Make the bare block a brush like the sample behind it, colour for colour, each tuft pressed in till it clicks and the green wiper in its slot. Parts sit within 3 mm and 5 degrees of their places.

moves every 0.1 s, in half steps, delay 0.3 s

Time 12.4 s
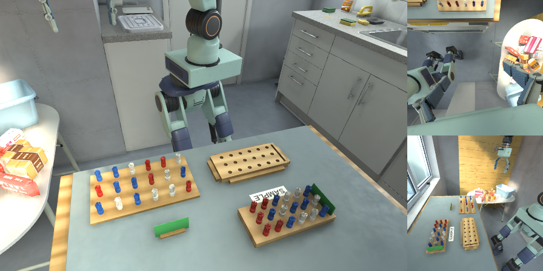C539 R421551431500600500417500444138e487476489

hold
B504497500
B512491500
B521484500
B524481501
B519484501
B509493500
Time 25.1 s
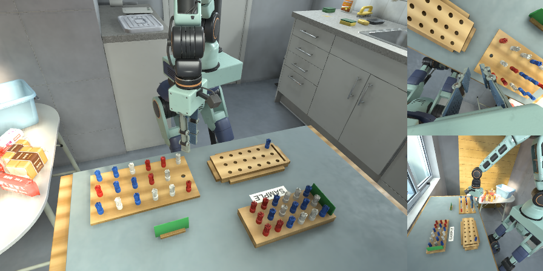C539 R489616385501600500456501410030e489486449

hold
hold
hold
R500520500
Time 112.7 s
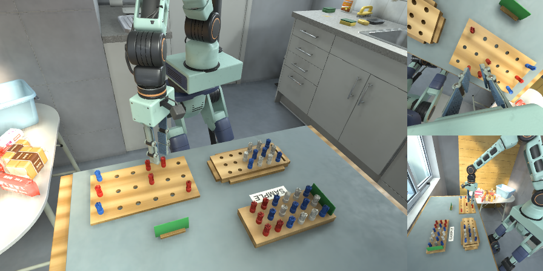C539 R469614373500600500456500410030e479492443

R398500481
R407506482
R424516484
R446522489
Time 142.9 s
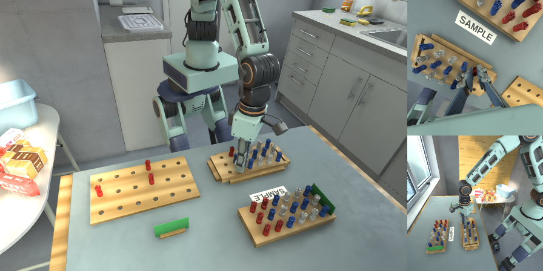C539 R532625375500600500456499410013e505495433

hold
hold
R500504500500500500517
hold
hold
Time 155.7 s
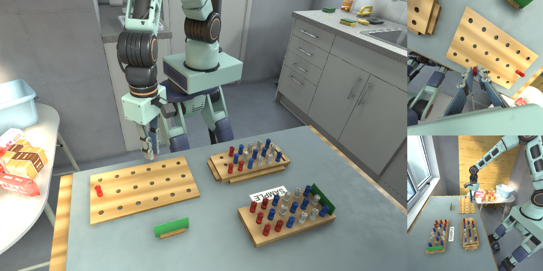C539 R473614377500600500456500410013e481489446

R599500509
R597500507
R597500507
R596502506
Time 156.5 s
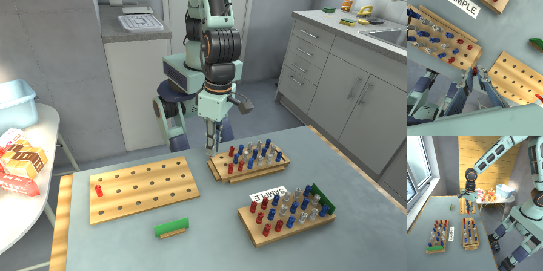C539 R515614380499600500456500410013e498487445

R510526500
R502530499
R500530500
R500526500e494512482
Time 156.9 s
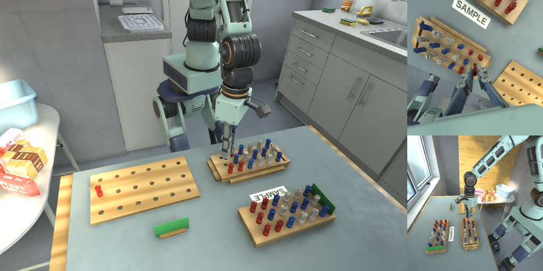C539 R522618380500600500456500410013e500489442

R498522501
R500518500
hold
R500504500
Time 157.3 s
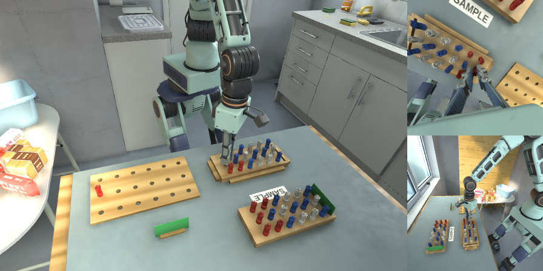C539 R521623380500600500456500410013e500491438

hold
hold
R500516500
R500528500
R500534500
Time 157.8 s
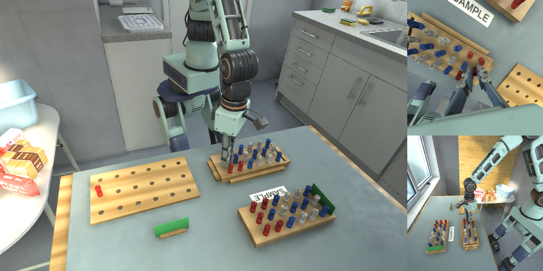C539 R522625380500600500456500410013e500492437

hold
R500522500
R500510500
R500508500
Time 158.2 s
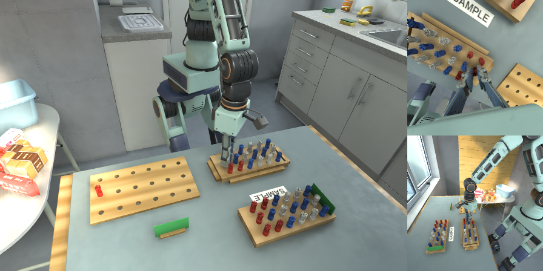C539 R522625380500600500456500410013e500492437

hold
hold
R500506500500500500517
hold
hold
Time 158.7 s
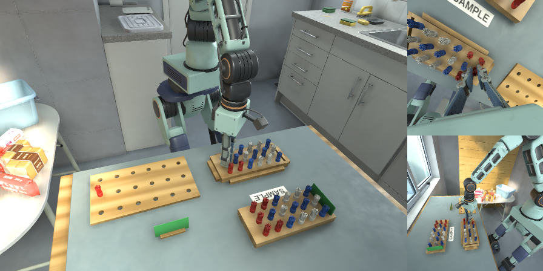C539 R522625380500600500456500410013e500492437

R500500500
hold
hold
R500484500
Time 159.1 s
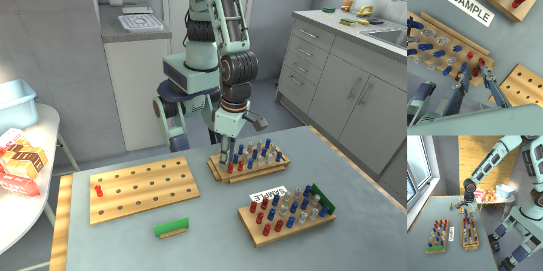C539 R522625380500600500456500410030e500492437

R500458500
R490446497
R473456491
R448472482
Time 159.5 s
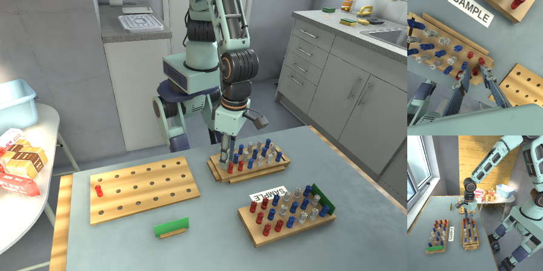C539 R521620380500600500456500410030e500490440

R423486474
R411494471
R406500468
R408500468
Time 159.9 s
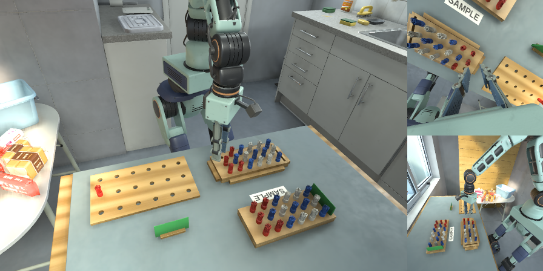C539 R511614377500600500456500410030e495488443

R408500471
R407500469
R407502469
R406500468
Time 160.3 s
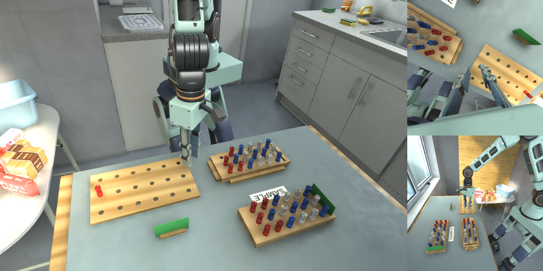C539 R488614369500600500456500410030e487491440

R408500468
R408500468
R408500471
R407500469
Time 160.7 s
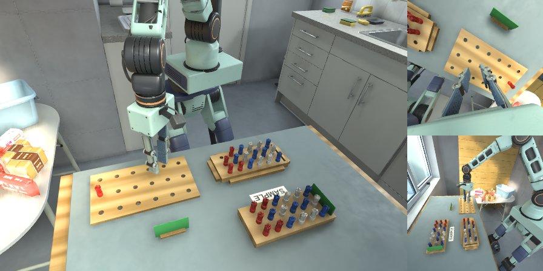C539 R470614363501600500456501410030e478497437

R406500468
R414506471
R429516477
R452522484e472534487
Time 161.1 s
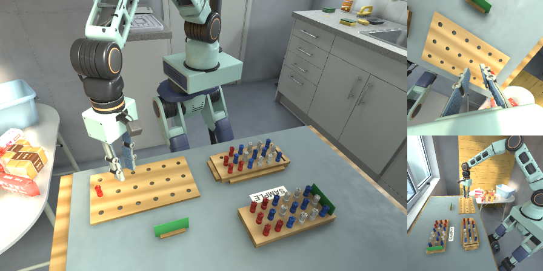C539 R450614357501600501456501410030e469505433

R471522490
R485516494
hold
hold
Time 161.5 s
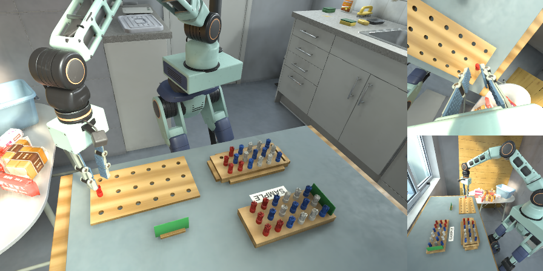C539 R438618353501600500456501410030e463513429

hold
R502522499
R502540499
R500540500
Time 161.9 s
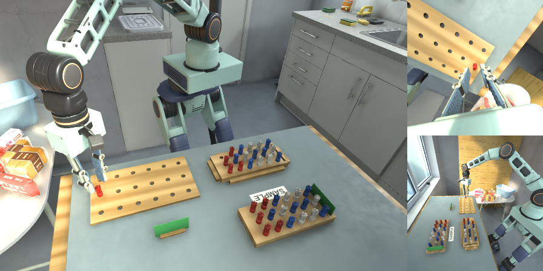C539 R437619353500600500456500410030e462513429

R500526500
R500514500
R502508499
hold
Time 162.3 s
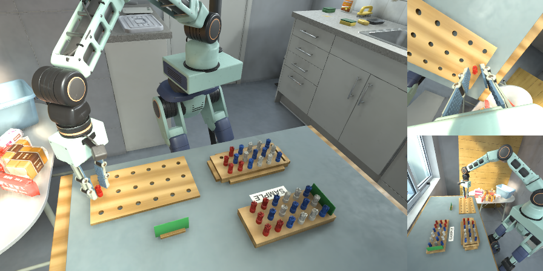C539 R437627353500600500456500410030e462516427

hold
R500498500500500500470
hold
hold
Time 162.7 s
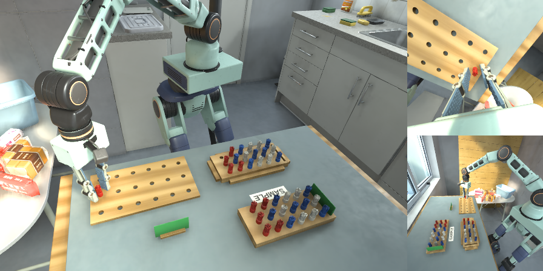C539 R437627353500600500456500410030e462517427

hold
hold
hold
hold
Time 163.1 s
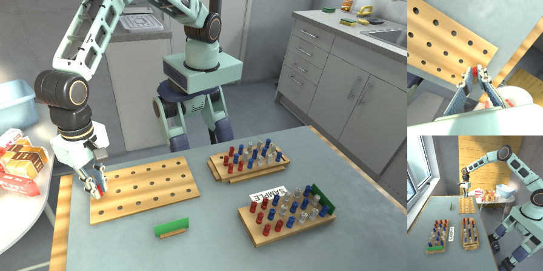C539 R437627353500600500456500410013e462517427

hold
R500472500
R502444503
R516438508
R535452516
